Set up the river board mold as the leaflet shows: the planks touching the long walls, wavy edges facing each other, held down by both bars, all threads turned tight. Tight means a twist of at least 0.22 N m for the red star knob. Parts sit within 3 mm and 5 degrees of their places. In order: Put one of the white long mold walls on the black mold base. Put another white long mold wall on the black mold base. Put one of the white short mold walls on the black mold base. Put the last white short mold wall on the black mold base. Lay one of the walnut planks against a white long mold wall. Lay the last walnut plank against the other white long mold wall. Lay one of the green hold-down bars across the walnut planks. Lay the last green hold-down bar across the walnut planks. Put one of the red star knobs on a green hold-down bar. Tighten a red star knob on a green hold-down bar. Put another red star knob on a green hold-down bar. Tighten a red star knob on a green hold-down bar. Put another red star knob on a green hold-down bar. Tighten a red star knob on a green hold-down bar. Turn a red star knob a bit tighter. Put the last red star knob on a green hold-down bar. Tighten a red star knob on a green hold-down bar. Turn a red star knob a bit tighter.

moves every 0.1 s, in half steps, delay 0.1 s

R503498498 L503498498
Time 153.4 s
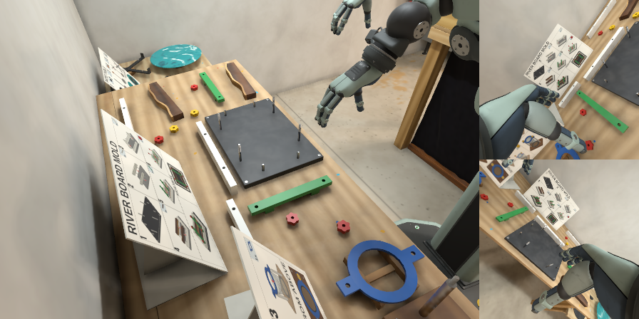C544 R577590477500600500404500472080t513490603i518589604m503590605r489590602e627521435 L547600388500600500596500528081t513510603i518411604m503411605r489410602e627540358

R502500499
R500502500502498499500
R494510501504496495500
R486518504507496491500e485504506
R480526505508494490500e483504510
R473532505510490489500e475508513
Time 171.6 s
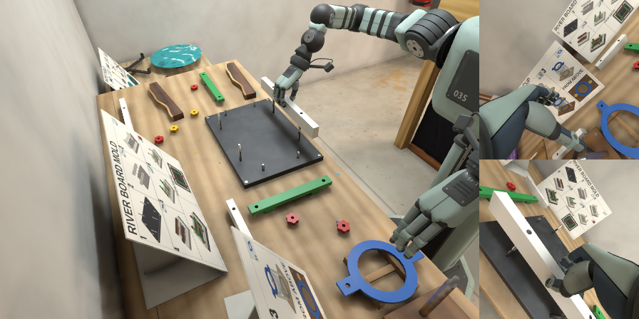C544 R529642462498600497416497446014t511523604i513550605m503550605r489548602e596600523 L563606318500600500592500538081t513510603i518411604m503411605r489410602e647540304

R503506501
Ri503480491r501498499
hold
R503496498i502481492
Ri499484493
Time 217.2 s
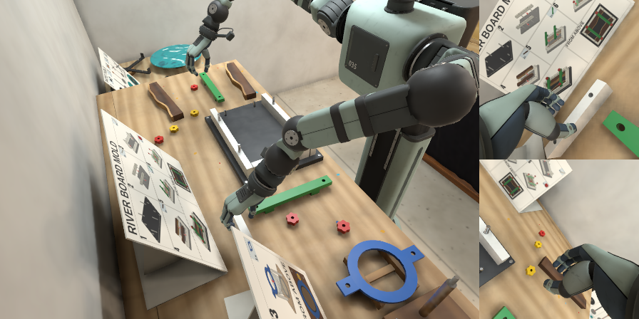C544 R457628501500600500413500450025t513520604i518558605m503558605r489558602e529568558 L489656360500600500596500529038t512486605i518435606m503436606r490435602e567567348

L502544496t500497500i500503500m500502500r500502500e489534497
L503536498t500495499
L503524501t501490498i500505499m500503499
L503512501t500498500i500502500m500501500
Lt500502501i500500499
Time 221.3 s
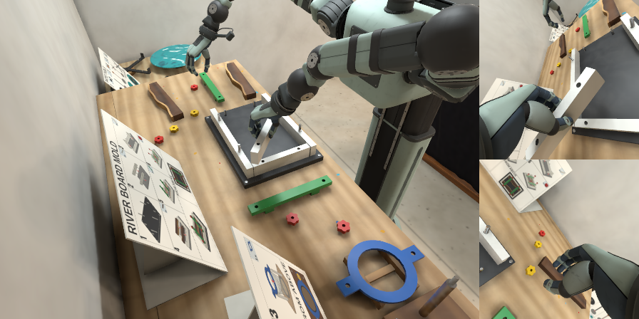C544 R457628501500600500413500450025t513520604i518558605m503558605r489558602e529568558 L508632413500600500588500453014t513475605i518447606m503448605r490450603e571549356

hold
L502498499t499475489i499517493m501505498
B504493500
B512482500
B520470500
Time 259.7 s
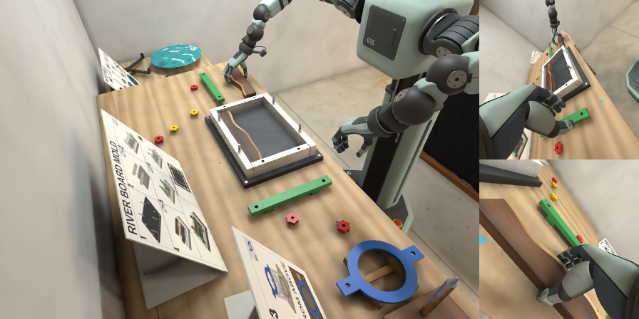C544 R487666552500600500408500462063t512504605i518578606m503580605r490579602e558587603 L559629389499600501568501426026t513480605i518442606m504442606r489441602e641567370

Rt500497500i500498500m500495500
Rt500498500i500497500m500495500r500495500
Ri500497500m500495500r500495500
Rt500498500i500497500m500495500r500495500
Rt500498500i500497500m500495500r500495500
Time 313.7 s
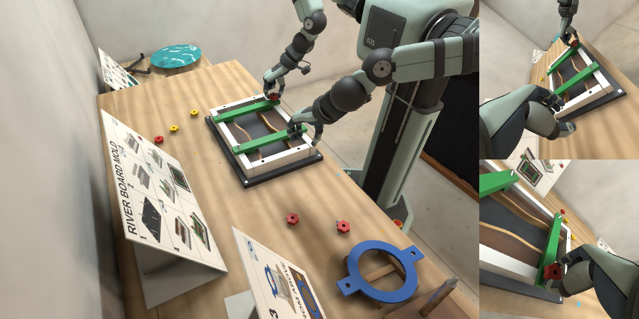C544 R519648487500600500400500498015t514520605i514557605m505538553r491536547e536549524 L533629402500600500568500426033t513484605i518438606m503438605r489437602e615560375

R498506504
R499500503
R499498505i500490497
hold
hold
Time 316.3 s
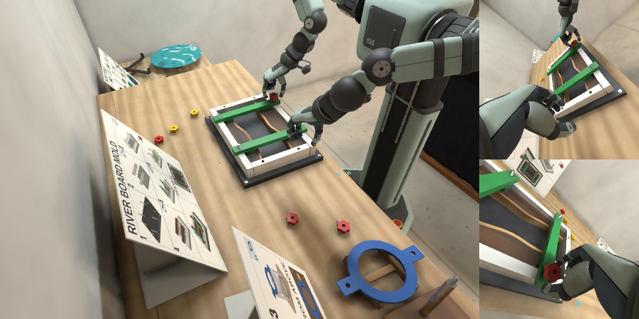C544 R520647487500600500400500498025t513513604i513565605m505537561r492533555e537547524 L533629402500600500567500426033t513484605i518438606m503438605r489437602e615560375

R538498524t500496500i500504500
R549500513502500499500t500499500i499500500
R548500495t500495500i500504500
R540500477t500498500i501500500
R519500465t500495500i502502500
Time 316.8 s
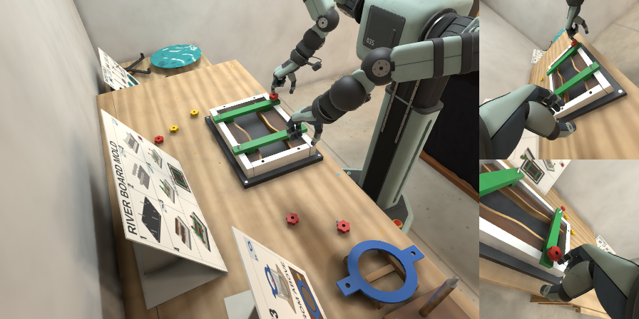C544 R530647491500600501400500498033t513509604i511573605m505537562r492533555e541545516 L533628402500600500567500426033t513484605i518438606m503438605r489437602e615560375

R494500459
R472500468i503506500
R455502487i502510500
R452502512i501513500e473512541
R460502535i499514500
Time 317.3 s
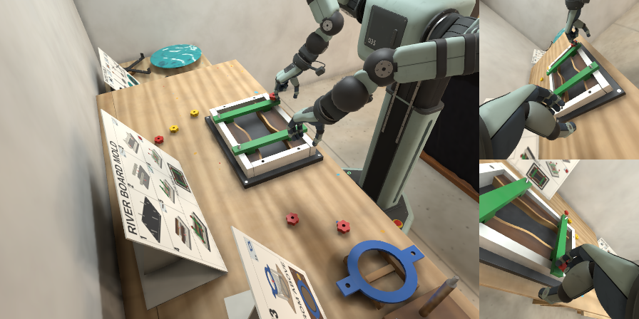C544 R526647483500600501400500498034t513505604i515568606m505537562r492533555e539547517 L534629401500600500568500426033t513484605i518438606m503438605r489437602e615560375

R485500546i499509499
R513498541i498501499
R533496525i498496500
R543498510i498495500
R541500490
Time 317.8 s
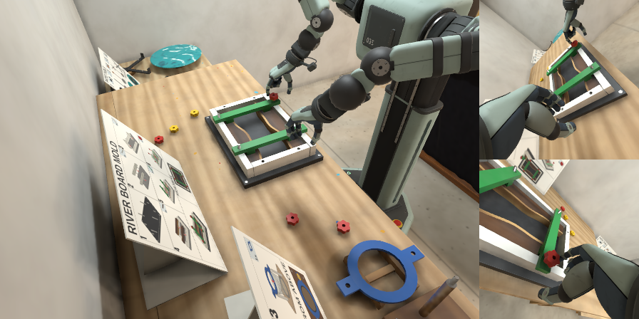C544 R527647492500600501400500498039t513505604i513577605m505537562r492533555e539546520 L533628402500600500567500426033t513484605i518438606m503438605r489437602e615560375

R531502475i501496500
R514502464i502495501
R493500460i503497501
R470500469i503502501
R454502485
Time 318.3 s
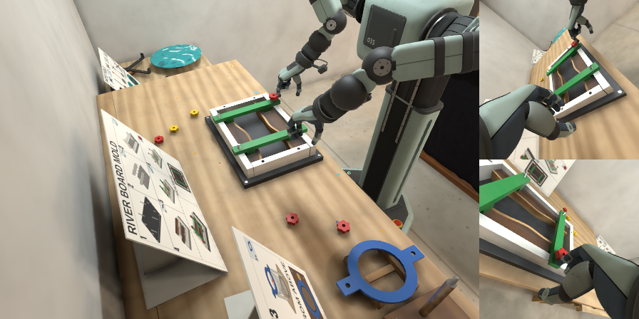C544 R531647485499600501400499498033t513505604i512565605m505537562r492533555e541546513 L534628402500600500567500426033t513484605i518438606m503438605r489437602e615560375

R453502511i501511500e473514541
R460502535i500514500
R485502549i498514499
R511500547
R532496527i498500499
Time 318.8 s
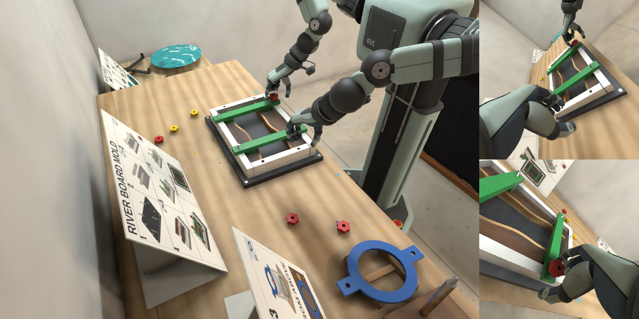C544 R523648489500600501400500498039t513505604i514577605m505537562r492533555e537547522 L532629402501600500567499426033t513484605i518438606m503438605r489437602e615560375

R544498507i499496500
R541500487
R529502474
R512500465i501496501
R491500461i503497501
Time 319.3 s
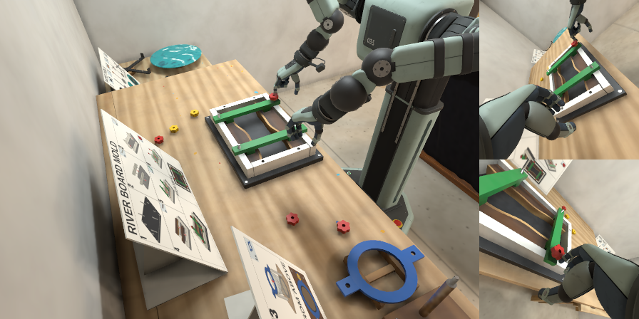C544 R532647489499600501400499499037t513505604i510573605m505537562r492533555e542545513 L533628402500600500567500426033t513484605i518438606m503438605r489437602e615560375

R468502470
R454502485i503507500
R452502512i501512500
R461502537i500515500
R485500549i499513499
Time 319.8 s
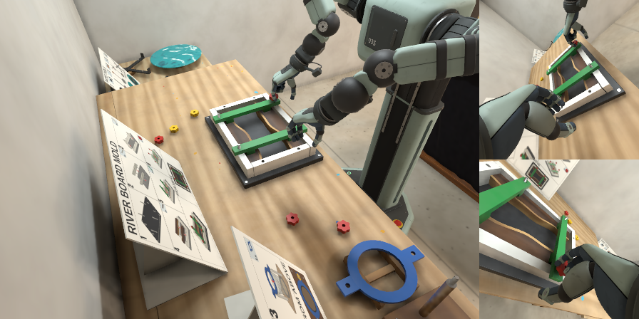C544 R524648484500600501400500497035t513505604i516570606m505537562r492533555e538547519 L533629401500600500568500426033t513484605i518438606m503438605r489437602e615560375

R512498544i499507499e493502523
R532498527i498500500
R544500507i498496500
R541500487i498495500
R530502473i500496500
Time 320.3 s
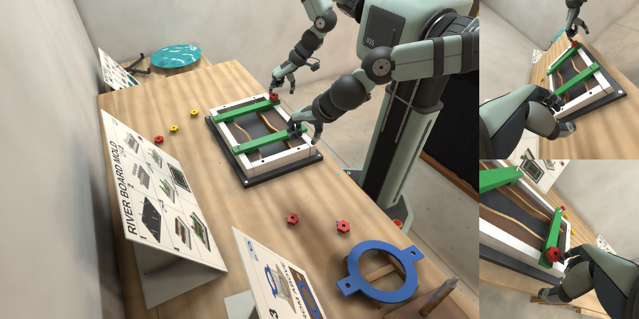C544 R529648491500600501400500498040t513505604i512578605m505537562r492533555e540546517 L533628402500600500568500426033t513484605i518438606m503438605r489437602e615560375

R512500465i502495501
R490500459i503497501
R468502470i503502500
R453502488i502507500
R453502514i501511500
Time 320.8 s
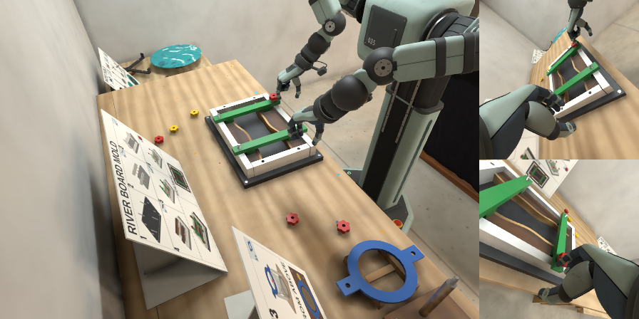C544 R529648483500600501400500498032t513505604i514563605m505537562r492533555e540547514 L534628402500600500568500426033t513484605i518438606m503438605r489437602e615561375

R461502537i499514500
R486500548i498512499
R513498546i497506499
R519496528i498499500
R510498508i499496500
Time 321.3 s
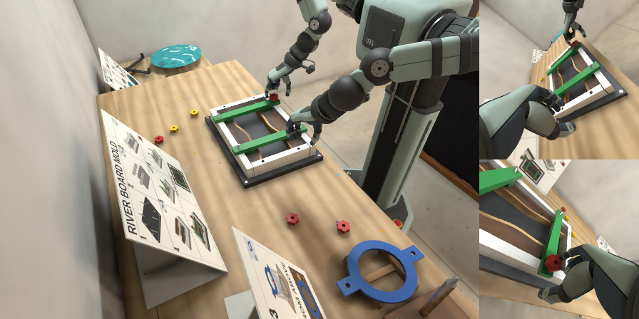C544 R525648491500600501400500498040t513505604i513579605m505537562r492533555e538546522 L533628403500600500567500426033t513484605i518438606m503438605r489437602e615560375

hold
Ri500497500
hold
hold
hold
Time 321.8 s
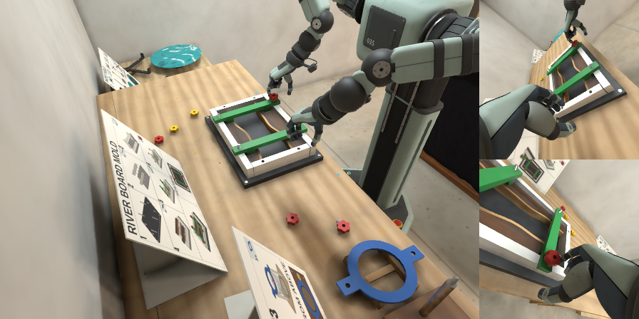C544 R525648491500600501400500498038t513505604i513574605m505537562r492533555e538546521 L533629402500600500567500426033t513484605i518438606m503438605r489437602e615560375

R502500503
R502500503
hold
hold
R523496500498500501500e502502487
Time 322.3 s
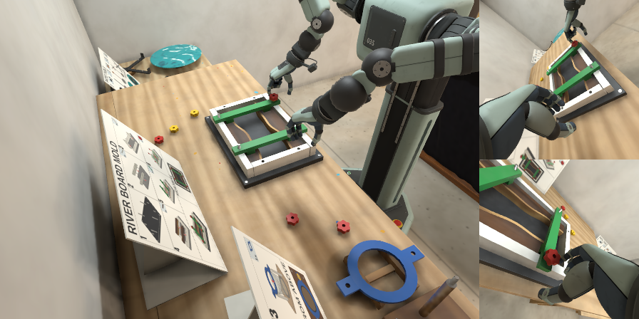C544 R525648491500600501400500498037t513505604i513573605m505537562r492533555e538546521 L533629402500600500568500426033t513484605i518438606m503438605r489437602e615560375

R541494494e512498470
R541498483497500499500
R531498470
R510498462
R487500461i503500501
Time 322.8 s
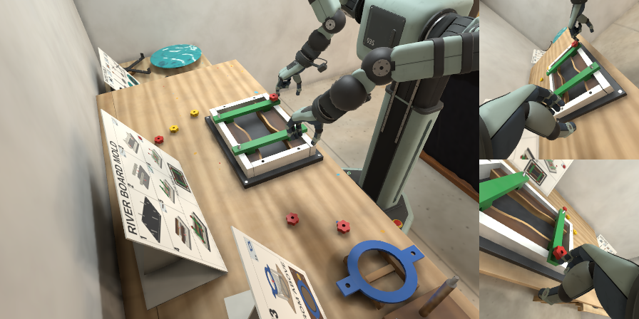C544 R532647487500600499400500499036t513505604i511570605m505537562r492533555e542546513 L533628402500600500567500426033t513484605i518438606m503438605r489437602e615560375

R467500475
R455500494i502506500
R456502516i501509500
R466502534501500502500i500510499
R488500542i500509499
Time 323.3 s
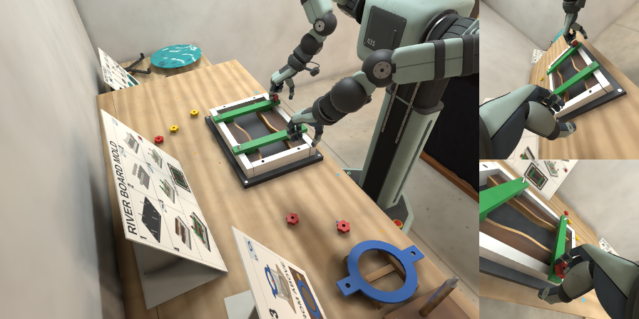C544 R523648485500600500400500498038t513505604i516574606m505537562r492533555e538547519 L533629402500600500568500426033t513484605i518438606m503438605r489437602e615560375

R510498541i498504499
R531498528i498499500
R540500513i498497500
R540500493i499494501
R533500478i500494501
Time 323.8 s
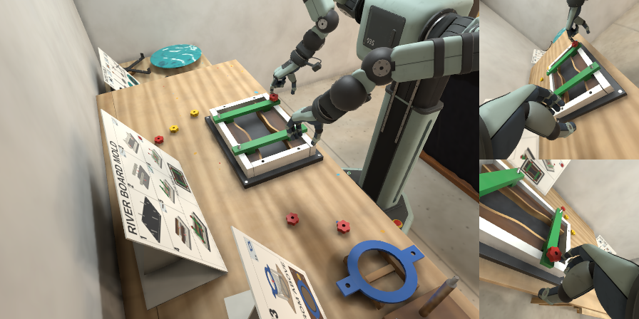C544 R530648491499600500400499498040t513505604i511578605m505537562r492533555e541545517 L533628402500600500567500426033t513484605i518438606m503438605r489437602e615561375

R519500465499500498500i502493501e505506474
R500498461
R476500468
R463500480i502503500
R471500494i501507500
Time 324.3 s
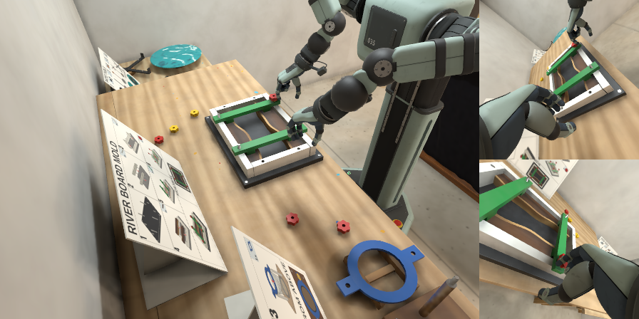C544 R529648482500600500400500498033t513505604i514565606m505537562r492533555e541546514 L533629402500600500568500426033t513484605i518438606m503438605r489437602e615561375

Ri500509500
Ri499510500
Ri499509499
R499500505i498508499
hold
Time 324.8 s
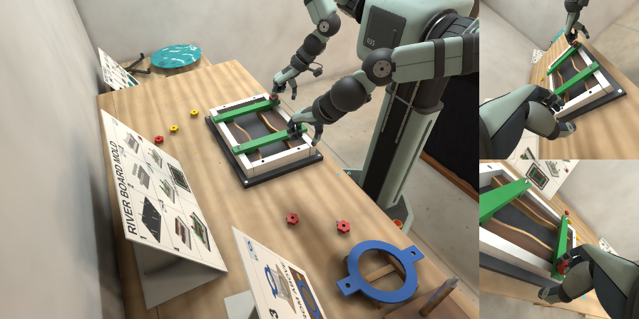C544 R527648482500600500400500498037t513505604i514573606m505537562r492533555e540547514 L533628402500600500567500426033t513484605i518438606m503438605r489437602e615560375

hold
Ri497505499 Lt500504501i499495501m500505497r500502500
Ri497504499 Lt500513501i498485501m501515487r501513493
Lt500521500i496478499m501524471r502526477
Ri497502499 Lt500522498i496479497m502520466r502526462
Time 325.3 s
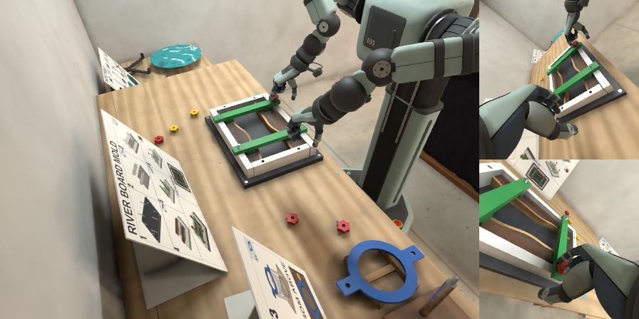C544 R527648482500600499400500498039t513505604i513576605m505537562r492533555e540547515 L533629402500600500567500426044t513496606i516424607m504454591r490452593e615560375

Lm501509472r502514462
Lm501502488r501504479
Ri498501500 Lm500501495r500501493
Lm500500497r500500497
R500492507 L502492503t500498500i499507501
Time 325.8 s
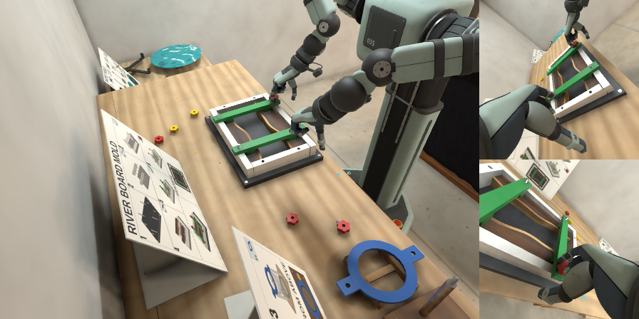C544 R527648482500600499400500497038t513505604i513575605m505537562r492533555e540547515 L533629402500600500567500426060t513510603i513411604m505464564r492467558e615560375

R500476507i497500500 L500478500500498500500t500495501i499510501
R495458508501500502500 L500470496500492500500t500492501i500512501
R485442514501496502500 L496478486500484500500t500490501i500511501
R471436517498490501500i500499500 L491498473498476501500t500489500i500511500
R450444525498484501500i502498500 L487518461498468501500t500489500i500505500
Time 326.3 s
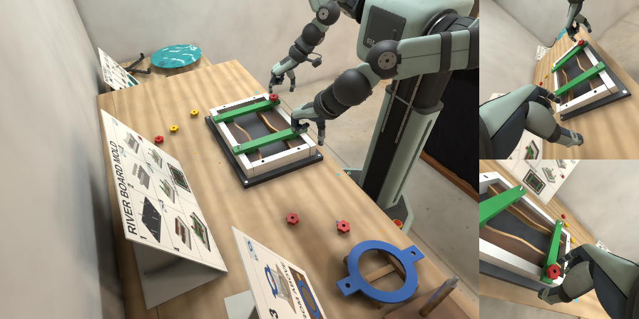C544 R524637484500600499400500494038t513505604i510575605m505537562r492533555e543539526 L532625398500600500575500434040t513499605i512428606m505463562r492466556e617559375

R430456532501478502500e483506612 L485534458500464500500t500490500i500503500
R422468537501474502500 L485540458500464500500t500496500i500502500
R421478540501474502500i501500500 L485540458500464500500t500497500
R427482538501476502500 L486540457500462500500i500504500
R439486534501478502500 L488542456498462501500t500501500i500501500
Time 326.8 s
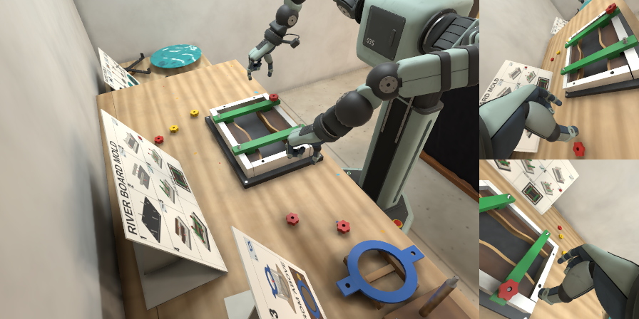C544 R505629493500600500404500472037t513505604i513574605m505537562r492533555e540544554 L527635386501600500593499463029t513490605i513433605m505463562r492466556e616565373

R454488525501482502500 L488542456498464501500t500499500i500499500
R468492517501488502500 L488542456498464501500i500499500
L488544456500464500500
R498498504 L487544459501464502500
L489540462499468503500
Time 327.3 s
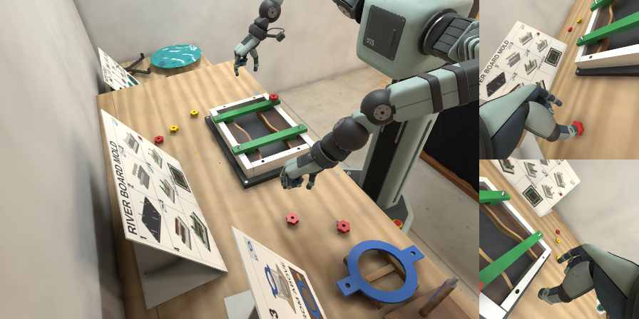C544 R497628496500600500407500463037t513505604i513574605m505537562r492533555e540547562 L524647374500600500600500496029t513489605i512432605m505463562r492466556e613570372

L492538467498474501500
L494536478498482501500
L496530489498488501500e484524500
L500520496500494500500
L502512499
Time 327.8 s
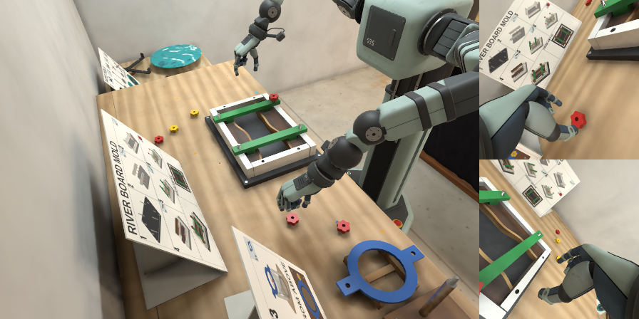C544 R497628496500600500407500463037t513505604i513574605m505537562r492533555e540547562 L522656368500600500599500512029t513489605i513432605m505463562r492466556e609575372

L501506502
L501502502
hold
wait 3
R502500499
hold
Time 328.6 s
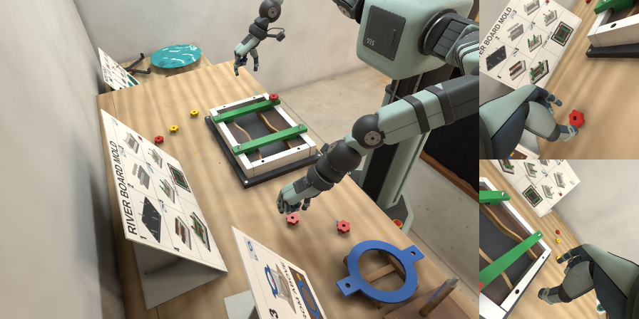C544 R497628496500600500407500463037t513505604i513574605m505537562r492533555e540547562 L522657368500600500599500512029t513489605i513432605m505463562r492466556e609576372

L501498502500498500500
hold
hold
L503512501498502501500
L502526499
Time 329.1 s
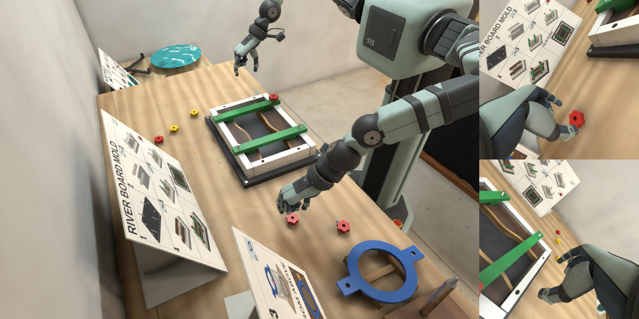C544 R497628496500600500407500463037t513505604i513574605m505537562r492533555e540547562 L521658368500600500599500512029t513489605i513432605m505463562r492466556e609576372

L502536499
L502536499t500498500i500502500
L503530501
L501520502t500493499i501507499m500500499r500500499
L501510502t500498500i500502500m500500501r500499500
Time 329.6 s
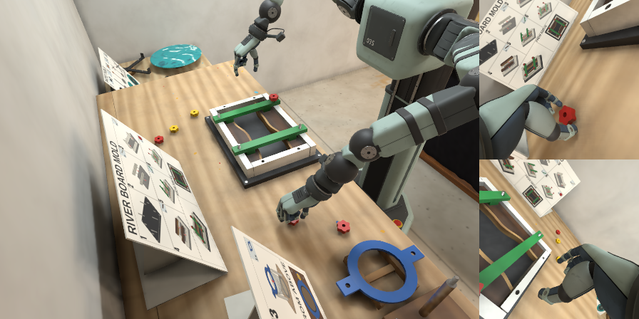C544 R497628496500600500407500463037t513505604i513574605m505537562r492533555e540547562 L521667368500600499599500512025t513487604i513435605m505463562r492466555e606581372

L501500502t500496500i500504500m500500499r500500499
Lt500501500i500498500m500500501r500500501
Lt500499500i500501500
Lt500497500i500504500
Lt500496500
Lt500496500i500504500
Lt500496500i500505500
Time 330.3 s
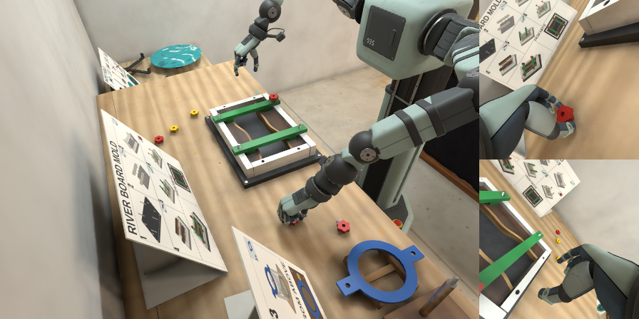C544 R497628496500600500407500463037t513505604i513574605m505537562r492533555e540547562 L521667368500600499599500512017t513482604i513440605m505464563r492466556e606581372

Lt500496500
Lt500498499i500503499r500500499
Lt500493498i501507498m500500498r500500498
Lt501488497i502511497m500500497r500500497
hold
Lt501488497i501512497m500500497r500500498
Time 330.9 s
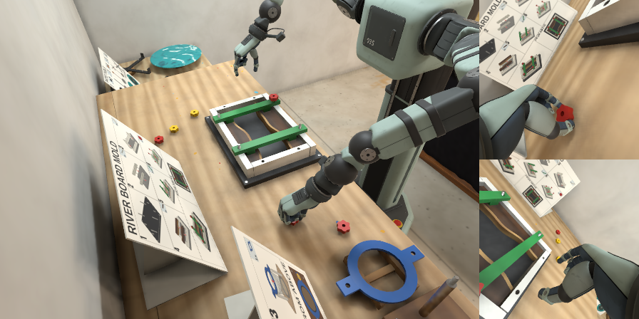C544 R497628496500600500407500463037t513505604i513574605m505537562r492533555e540547562 L521667368500600499599500512014t513480604i514442605m505464560r492466553e606581372

Lm500500497r500500498
Lr500500498
Lm500500497r500500498
hold
L503496501m500500497r500500498
L501482502
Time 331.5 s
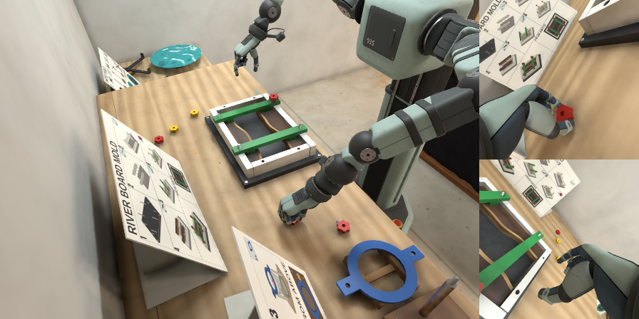C544 R497628496500600500407500463037t513505604i513574605m505537562r492533555e540547562 L521667368500600499599500512014t513479604i513442605m505463556r492466550e606581372

L502464503
L496444509m500499499r500499498
L492434518
L478434541
L465440563e468472521
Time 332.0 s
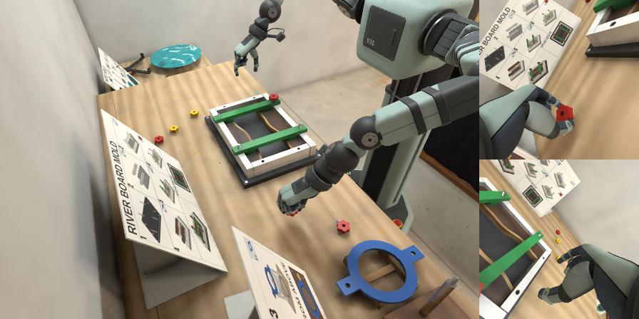C544 R497628496500600500407500463037t513505604i513574605m505537562r492533555e540547562 L520655370499600499599501512014t513479604i513442605m505463553r492465548e607573373

L457454577m500500499r500499499e453480527
L454468583
L452476584
L450478585
L453480586502500499500
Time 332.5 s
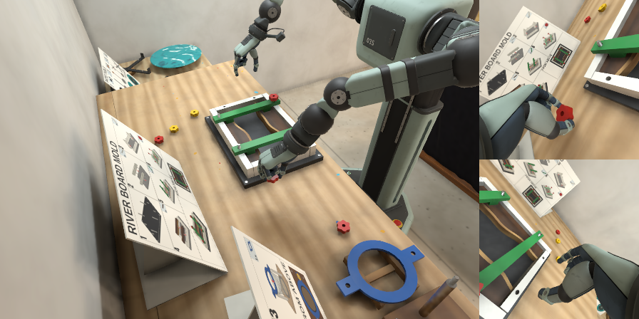C544 R497628496500600500407500463037t513505604i513574605m505537562r492533555e539547562 L507645391500600499599500512014t513479604i513442605m505463553r492464547e594568383

L451480587
R503498501 L453482586
L453484586e442502562
L457488577e448508558
L462494566e455510554
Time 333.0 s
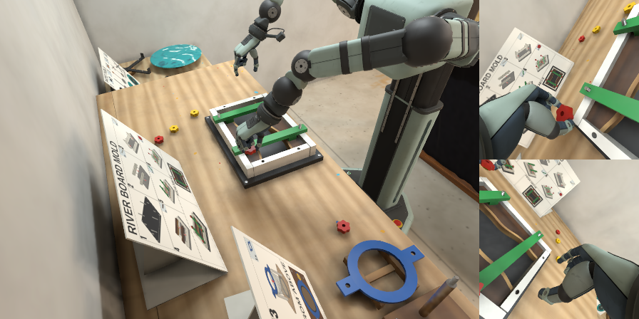C544 R497628496500600500407500463037t513505604i513574605m505537562r492533555e540547562 L494641414500600500599499512014t513479604i513442605m505463552r492464547e579566398

L475504547e467512543
L487512529e477516528
L495512512
L499510503
L503508501
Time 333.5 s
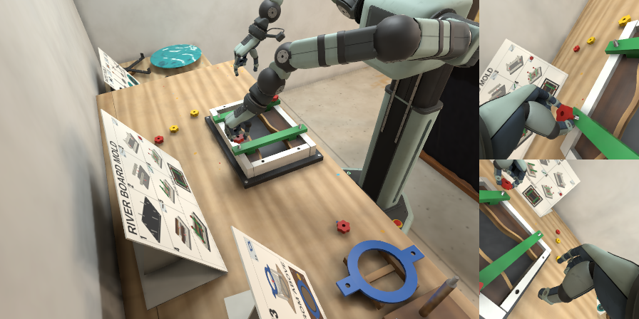C544 R497628496500600500407500463037t513505604i513574605m505537562r492533555e540547562 L488643423500600500599500512014t513479604i513442605m505463552r492464547e574569404

hold
hold
L502498499
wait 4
L504498500
Lt500489498
L503498498
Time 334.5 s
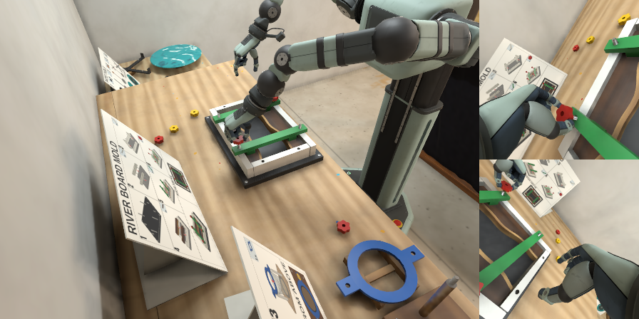C544 R497628496500600500407500463037t513505604i513574605m505537562r492533555e540547562 L488644424500600500599500512014t513479604i513442605m505463552r492464547e574569404

hold
hold
hold
L504502500
L504506500
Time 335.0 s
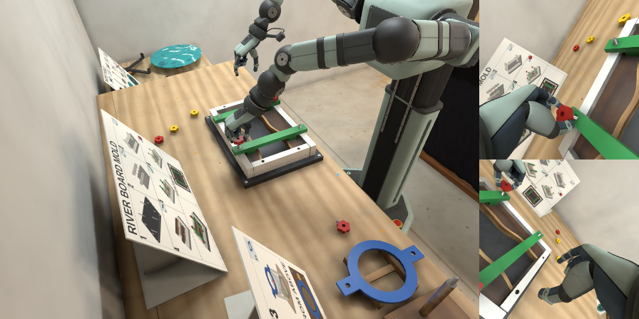C544 R497628496500600500407500463037t513505604i513574605m505537562r492533555e540547562 L488644423500600500599500512015t512480604i513443605m505463552r492464547e574569404

L504508500
L503508501
L503508501
L503508501
L503508501
